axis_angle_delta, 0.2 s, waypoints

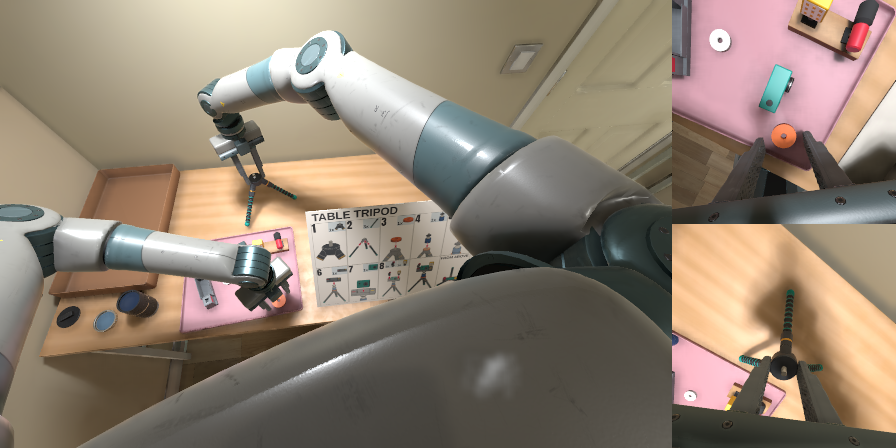R 714 -7 948, -10 -3 -99, 19 -98 1, 40. L 354 54 846, 0 0 -100, 36 -93 0, 57. Base. Camera 118 -26 1610, 44 -20 -87, -40 -92 0

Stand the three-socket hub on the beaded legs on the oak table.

right position: 0.0 -0.1 -0.1; gripper: 3.1
left position: 0.0 0.1 -1.1
base: 0.0 0.0 0.0
